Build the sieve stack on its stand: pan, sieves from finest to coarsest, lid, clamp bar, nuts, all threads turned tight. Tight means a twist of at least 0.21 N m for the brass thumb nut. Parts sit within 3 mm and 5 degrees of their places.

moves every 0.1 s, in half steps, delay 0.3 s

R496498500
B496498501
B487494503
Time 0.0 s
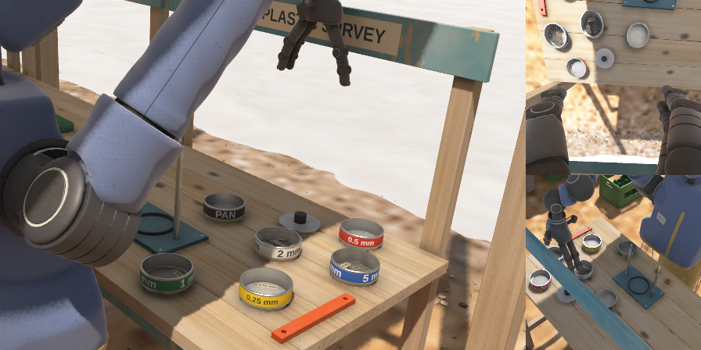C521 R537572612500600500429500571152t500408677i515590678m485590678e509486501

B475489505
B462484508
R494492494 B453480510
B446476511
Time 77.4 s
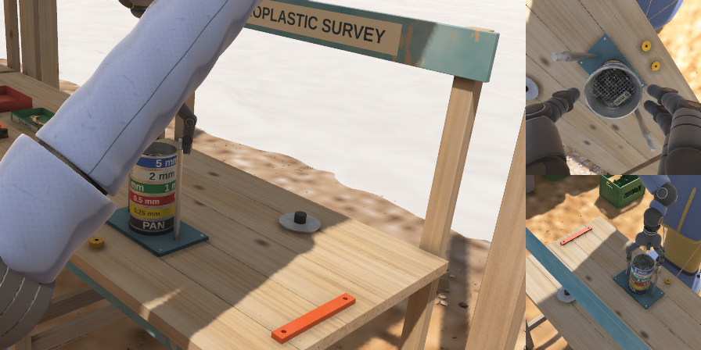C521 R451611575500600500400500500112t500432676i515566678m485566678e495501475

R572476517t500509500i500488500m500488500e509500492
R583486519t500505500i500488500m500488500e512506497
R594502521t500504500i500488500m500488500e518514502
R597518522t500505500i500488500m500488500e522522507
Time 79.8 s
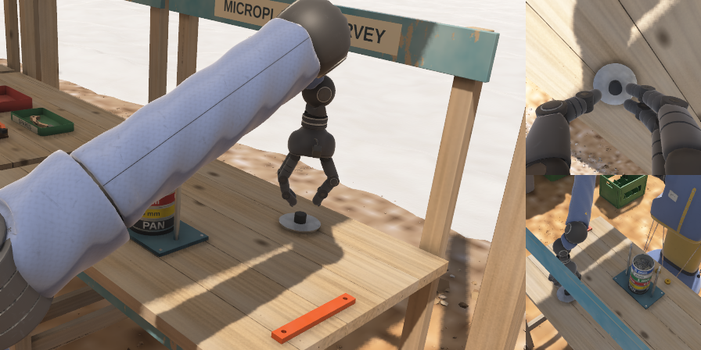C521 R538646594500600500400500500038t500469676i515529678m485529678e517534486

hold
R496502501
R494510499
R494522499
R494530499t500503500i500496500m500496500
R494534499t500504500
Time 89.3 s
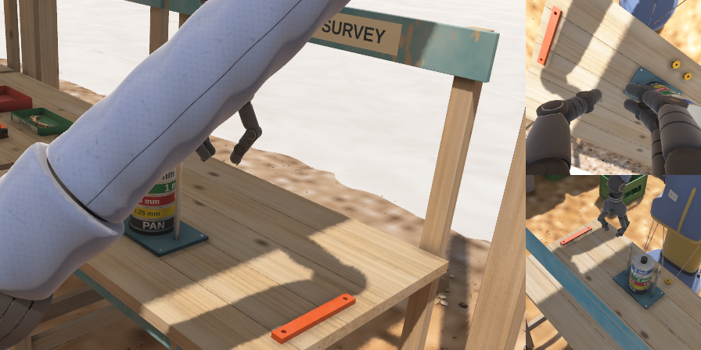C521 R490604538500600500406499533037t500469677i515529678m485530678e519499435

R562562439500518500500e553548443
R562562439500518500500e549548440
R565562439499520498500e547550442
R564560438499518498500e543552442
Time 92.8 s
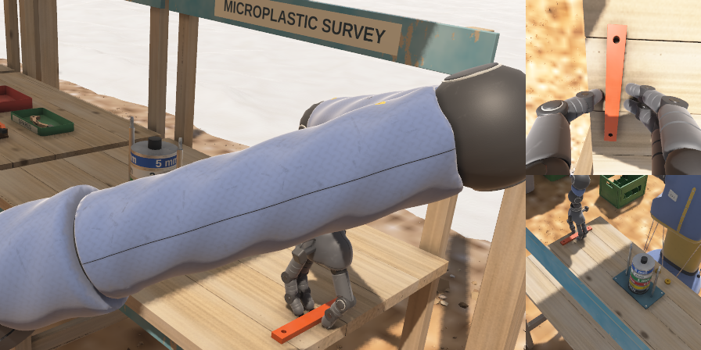C521 R538661494500600500431500572037t500470676i515529678m485529678e552538393

R497500499t500505500i500496500m500495500
Rt500505500i500496500m500495500
Rt500505500i500496500m500495500
Rt500505500i500496500m500495500
Rt500501500i500496500m500500499
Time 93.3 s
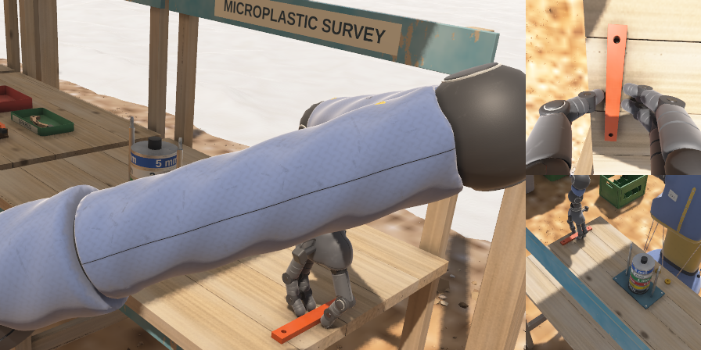C521 R538661494501600500431500572027t500474677i515524678m485524678e552538393

Rt500503499i500498500m500497499
Rt500509497i500494498m500493498
Rt500515494i500490496m500488496
Rt500516494i500489496
Rt500516494m500488496
hold
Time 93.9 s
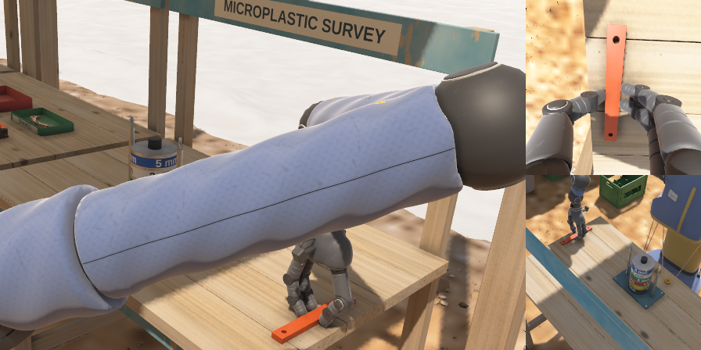C521 R538661494501600500431500572021t500477676i515520678m485520678e552538393

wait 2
R497494502
R493488504500498500500
R488478511500494500500
R481470515500492500500
R474460522500486500500
R466454532500482500500e487472528
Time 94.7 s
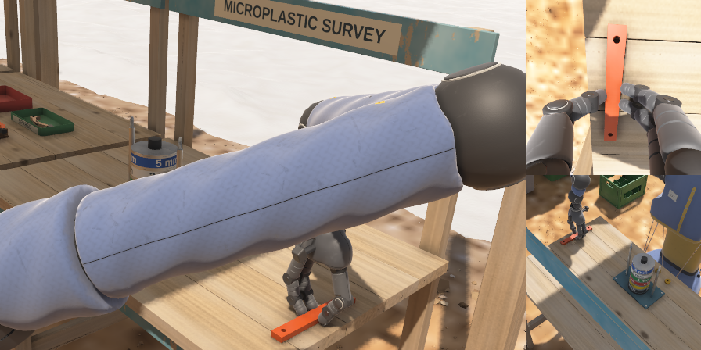C521 R537660494500600500430500572020t500478676i515520678m485520678e552538393

R459444542500478500500e483464536
R450438548500474500500e479460543
R444434552500470500500e475458548
R440432557500466500500e471456553
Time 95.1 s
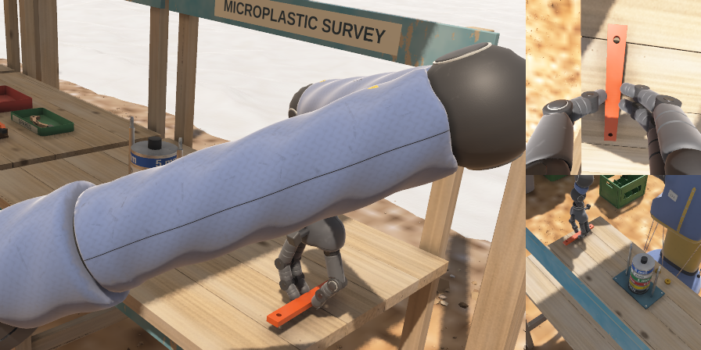C521 R533653499500600500424500565020t500478676i515520678m485520678e550533397

R436430562500464500500e469454557
R436432562500466500500e468456556
R436430562500466500500e465458555
R435430561500464500500e462460555
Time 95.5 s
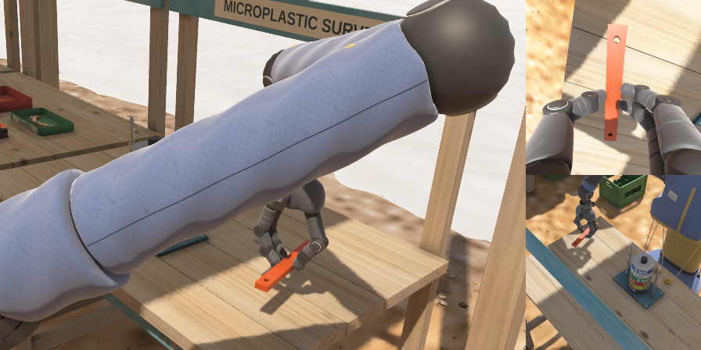C521 R520638512501600500410501544020t500478676i515520678m485520678e542520411

R438432561501464502500e458460552
R438432561501466502500
R436430562500464500500
R435432561500464500500
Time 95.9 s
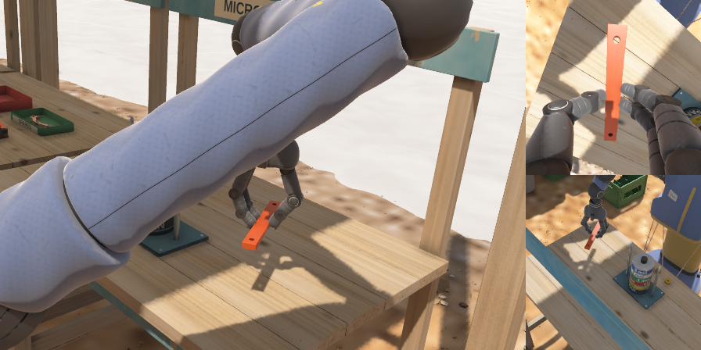C521 R509626523501600500403501523020t500478676i515521678m485520678e535512420

R436434562500466500500e448462552
R436434562500466500500e443462551
R434436564500464500500e441464552
R434442564500466500500e444472552
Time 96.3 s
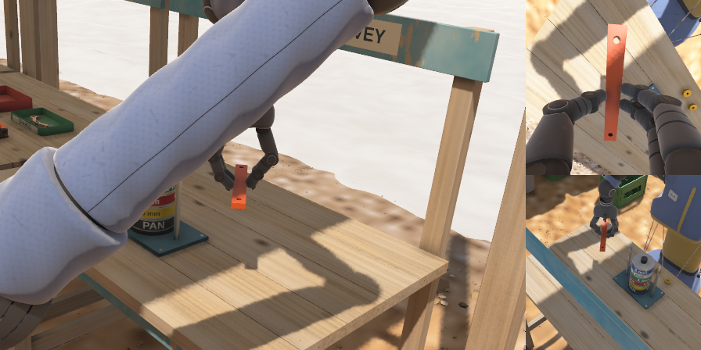C521 R495610538500600500400500494020t500478676i515521678m485520678e521501435

R433450565500466500500e443474555
R429458567500464500500e440478557
R429466570500466500500e439484560
R429476570503466501500e441492563
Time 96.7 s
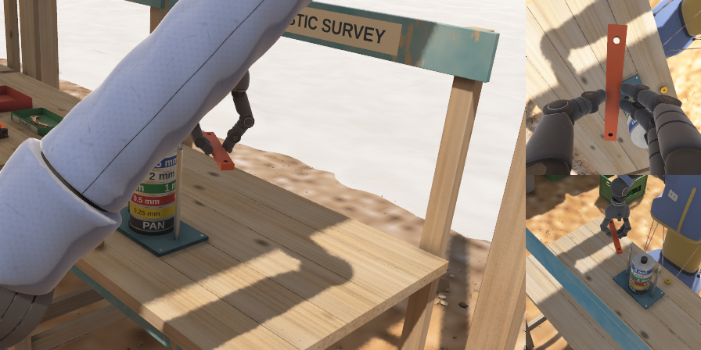C521 R482598551500600500405500470020t500478676i515521678m485520678e507493446

R432488567503468501500e448498562
R436498560500472500500
R445504551500476500500
R454506546503480501500
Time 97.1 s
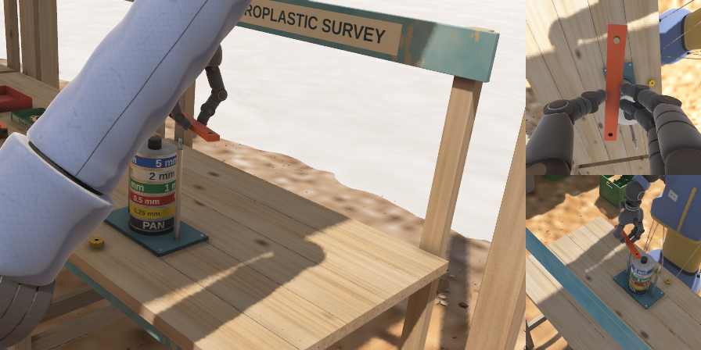C521 R467592566500600500415500447020t500478676i515521678m485520678e493489459

R465506533503484501500
R472506523502488499500
R481506515500494500500
R490506507
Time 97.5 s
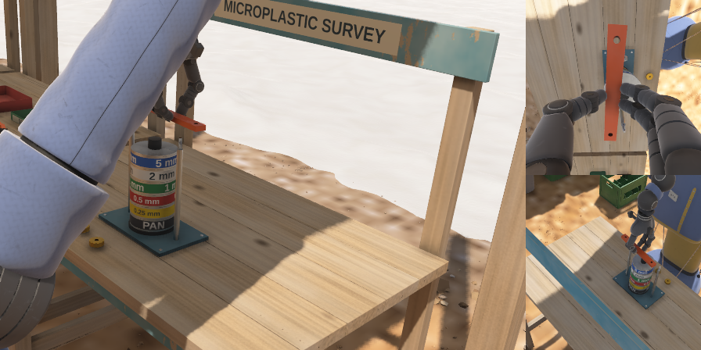C521 R458593576500600499424500434020t500478676i515520678m485520678e486490467

R496502501501498502500
hold
hold
R496498501
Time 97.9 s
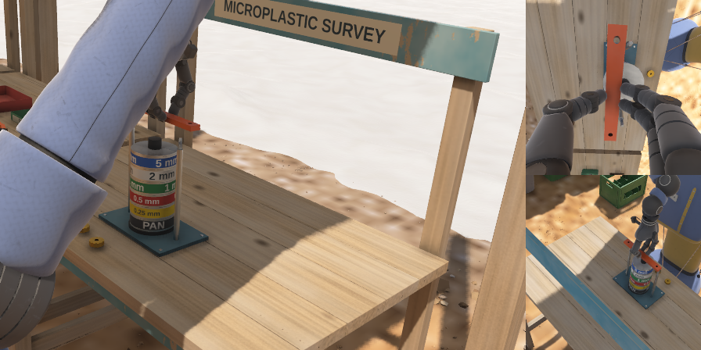C521 R454595580500600499428500430020t500478676i515521678m485520678e483491472

hold
hold
hold
R496498498
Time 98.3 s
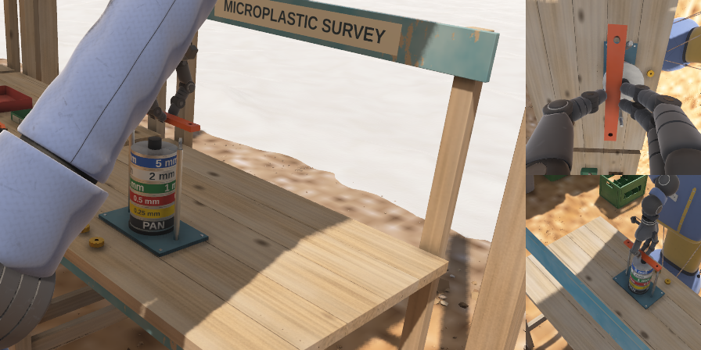C521 R454595580500600500429500430020t500478676i515521678m485520678e484491471

R493500497
R491502494
R488502489
R486504486
R484504487
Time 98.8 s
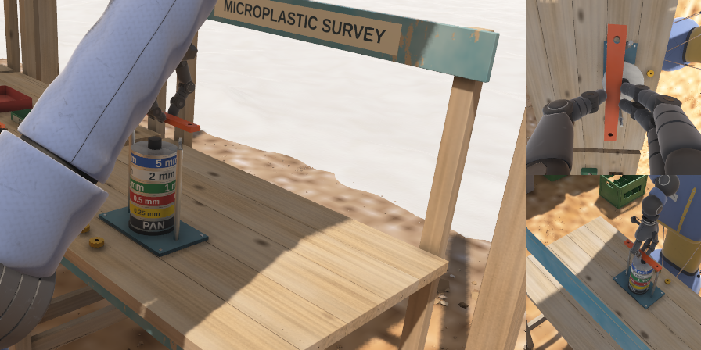C521 R454595579500600500429500430020t500478676i515520678m485520678e484491471

R484504487
R485504488e503500498
R489502491
R491500494
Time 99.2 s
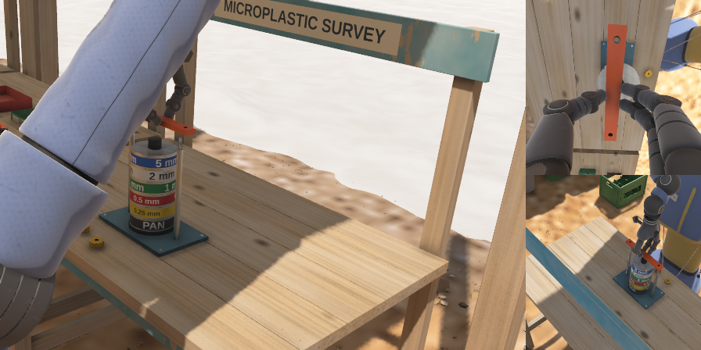C521 R451596577500600500429500430020t500478676i515521678m485520678e486491470

Ri500489496
hold
hold
hold
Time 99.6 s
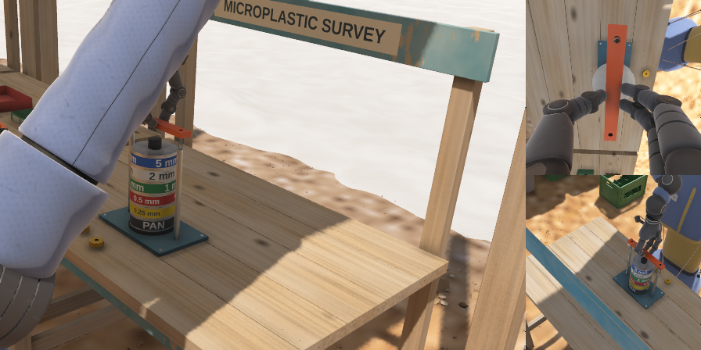C521 R450597575500600500429500430020t500478676i515521678m485520678e486491469

hold
R497498499
R497502499
R497504499
R497506499
R496506501
R496508501
